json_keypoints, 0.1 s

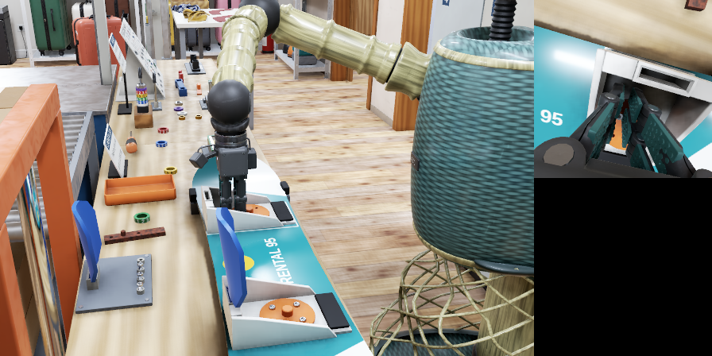R 612 138 73, -1 0 -100, 17 -99 0, 9. Base. Camera 570 1203 600, -2 -92 -39, -100 2 0
{"arm": {"points": [613.7, 138.7, 193.4, 609.9, 153.0, 73.4, 614.8, 124.0, 73.4]}, "base": [0.0, 0.0, 0.000]}

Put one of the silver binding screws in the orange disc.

{"arm": {"points": [614.3, 139.4, 190.2, 611.9, 149.1, 70.2, 615.2, 129.4, 70.2]}, "base": [0.1, 0.0, 0.000]}
